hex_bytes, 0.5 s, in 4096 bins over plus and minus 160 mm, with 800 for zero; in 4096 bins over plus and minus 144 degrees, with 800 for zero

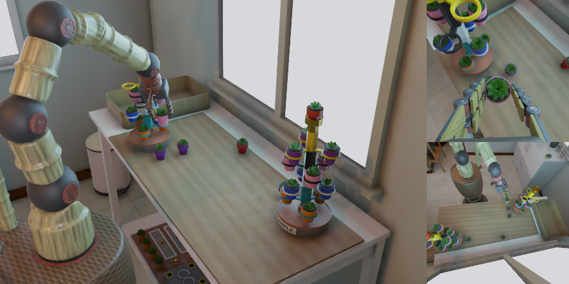R -204 743 1502, 5 86 50, 100 -1 -8, 47. Base. Camera 992, -1 50 87, 100 2 0

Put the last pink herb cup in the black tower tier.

B713A880A81286C7E1A9E800800800
